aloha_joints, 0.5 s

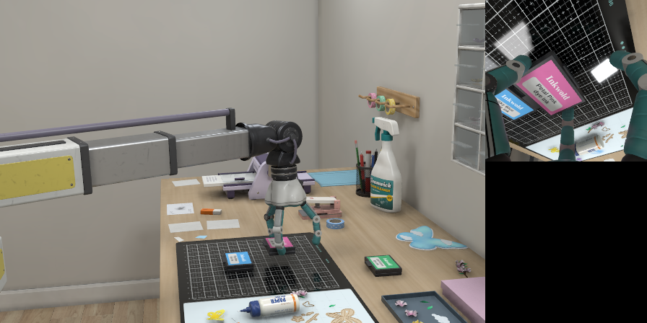R joints 67 155 155 -4 -90 84, 322 -698 54, -7 -3 -100, -87 -48 8, 95, tips 0 -54 147, 55 32 147, -41 27 148. Torso joints 569. Camera -968 -439 548, 97 -12 -22, -13 -99 -3
[1.173, 0.155, 0.155, -0.077, -1.574, 1.468, 0.67, 0.000, -0.054, 0.147, 0.055, 0.032, 0.147, -0.041, 0.027, 0.148, 0.569]

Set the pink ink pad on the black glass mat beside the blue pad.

[1.173, 0.152, 0.152, -0.077, -1.577, 1.468, 0.57, 0.000, -0.042, 0.147, 0.056, 0.032, 0.147, -0.033, 0.014, 0.146, 0.566]
